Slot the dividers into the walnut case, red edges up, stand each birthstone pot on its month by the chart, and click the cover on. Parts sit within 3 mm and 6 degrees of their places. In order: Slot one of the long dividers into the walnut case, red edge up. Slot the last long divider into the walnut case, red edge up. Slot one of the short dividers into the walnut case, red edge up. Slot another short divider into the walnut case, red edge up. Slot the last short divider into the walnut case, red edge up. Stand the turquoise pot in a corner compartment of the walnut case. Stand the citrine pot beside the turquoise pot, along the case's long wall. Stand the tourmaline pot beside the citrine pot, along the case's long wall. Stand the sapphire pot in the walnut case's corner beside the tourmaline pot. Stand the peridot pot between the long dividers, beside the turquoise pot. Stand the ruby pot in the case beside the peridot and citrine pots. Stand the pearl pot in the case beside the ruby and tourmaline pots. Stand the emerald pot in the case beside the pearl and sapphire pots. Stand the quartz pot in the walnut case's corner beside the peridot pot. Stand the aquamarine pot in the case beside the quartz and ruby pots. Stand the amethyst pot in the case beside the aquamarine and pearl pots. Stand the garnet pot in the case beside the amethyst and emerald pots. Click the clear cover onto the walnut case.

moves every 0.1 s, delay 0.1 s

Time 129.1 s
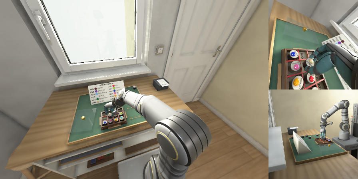C539 R460626338490599487412497547021t512520604i518555605m504553605e526551272

R499503502
R499505501
R500507501
R500508500t502511498
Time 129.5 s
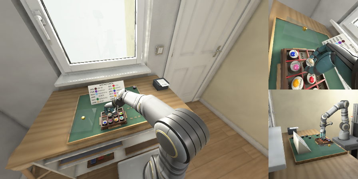C539 R459627338490599487412497547021t512520604i518555605m504553605e526552273

R500508500
R500506500
Rt501508498i500495499m500498499
R501502501t500503500i500498500m500499500
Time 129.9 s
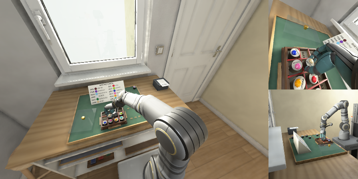C539 R459630338490599487412497547022t512520605i518555605m504553605e526552274

Rt500499500i500501500m500501500
R501500501t500499500m500501500
Rt500498500i500502500m500502500
Rt500498500i500503500m500503500
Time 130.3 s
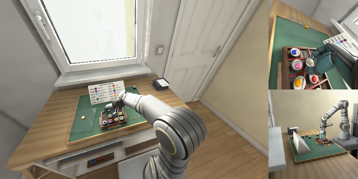C539 R459630338490599487412497547025t512518605i518556605m504554605e526552274

Rt500496500i500504500m500505500
Rt500498500m500506500
Rm500503500
Rt500501500m500504500
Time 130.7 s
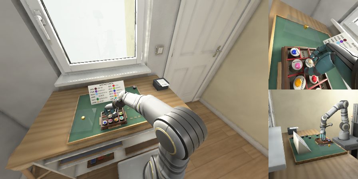C539 R459630338490599487412497547033t512515605i518561605m504561605e526552274

Ri500501500
Rt500502500m500502500
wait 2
R500497501
R501494501
R502488502
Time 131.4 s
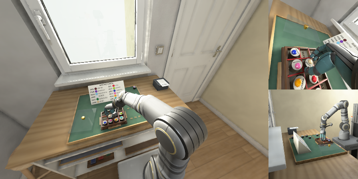C539 R459629338490599487412497547032t512517605i518561605m504562605e526552274

R505484504t500498500i500502500m500502500
R512484512501500499500i500503500
R522487522503500499500m500502500
R537492537504500498500
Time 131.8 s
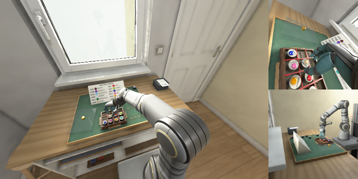C539 R461625340491599488412498547035t512516605i518564605m504563605e526552273

R549496549505500497500
R558500558506500496500
R562502561507500496500
R561507559507500496500
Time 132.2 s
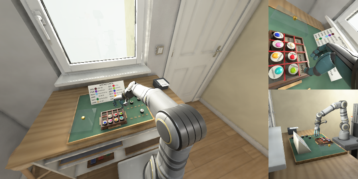C539 R476624355494600493412497547036t512515605i518564605m504564605e528552278

R555511553507500496500
R543512541
R530510529504500498500
R518506517
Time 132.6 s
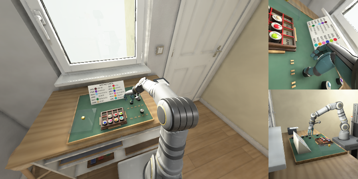C539 R493627372497600500411498546036t512515605i518564605m504564605e531555290

hold
hold
hold
R501500501
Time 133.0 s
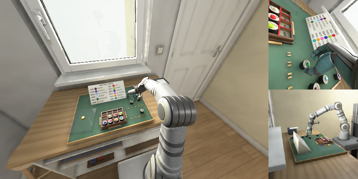C539 R495628374498600501411497546036t512515605i518564605m504564605e531556291

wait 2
R500503500
R501506500
R501510500
R501512501
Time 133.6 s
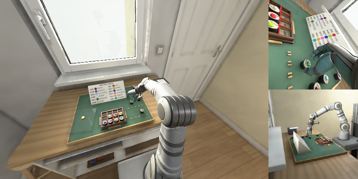C539 R495629374498600501411497546036t512515605i518564605m504564605e532556291

R500512501
R500510501t501504500i499497500m500497500
Rt501506500i499495500m500495500
Rt500506500i500495500m500495500
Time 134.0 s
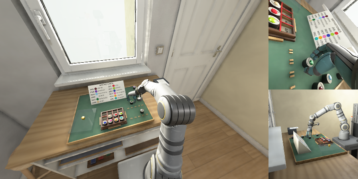C539 R495633374498600501411497546031t513518605i518562605m504562605e532556293

Rt500505500i500495500m500495500
Rt500505500i500495500m500495500
Rt500500499i500499500m500495500
Rm500495500
